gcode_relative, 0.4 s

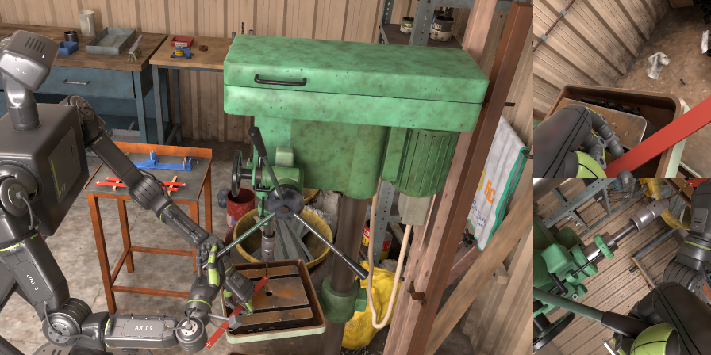R 498 -128 1030, -10 63 77, 30 76 -58, 0, tips 17 54 119, 16 61 125, 5 42 121, -11 45 119, -27 50 109. L 559 -32 696, 1 5 -100, -89 45 1, 7, tips 17 -31 107, 18 -61 108, 6 -45 63, -10 -43 56, -22 -42 51. Base. Camera 634 -1088 1864, -1 84 -54, 100 4 4

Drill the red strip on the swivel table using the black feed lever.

T1 G91 G1 X-16.4 Y0.5 Z35.5 A0.6 B11.4 C0.1 S0.0
T1 M100 (index) -0.2 1.1 1.0
T1 M100 (ring) -0.4 1.2 0.5
T2 G91 G1 X0.0 Y0.0 Z0.0 A0.0 B0.0 C0.0 S0.0
